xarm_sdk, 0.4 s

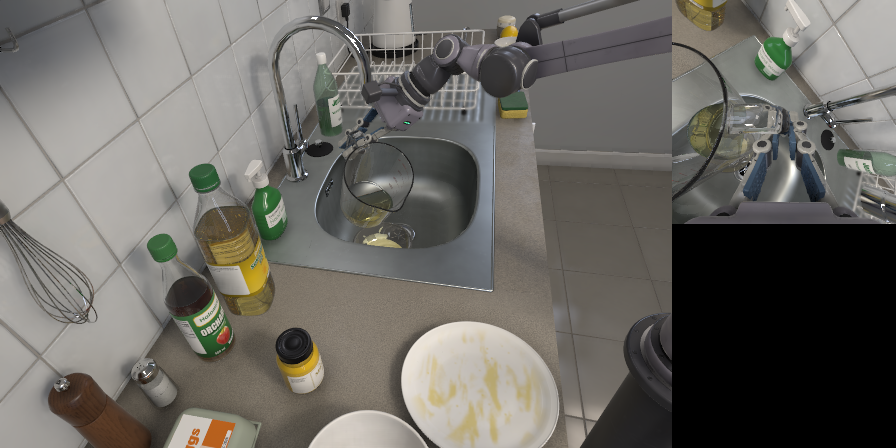R 542 -243 1070, 74 8 -66, 53 -68 51, 9. Camera 330 412 1479, 28 -70 -65, -95 -27 -12
arm.set_servo_cartesian([541.9, -242.8, 1070.2, 142.6, -33.2, 60.8])
arm.set_gripper_position(70)

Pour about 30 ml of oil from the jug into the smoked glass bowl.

arm.set_servo_cartesian([528.3, -291.8, 1042.2, 132.6, -28.8, 51.9])
arm.set_gripper_position(1)
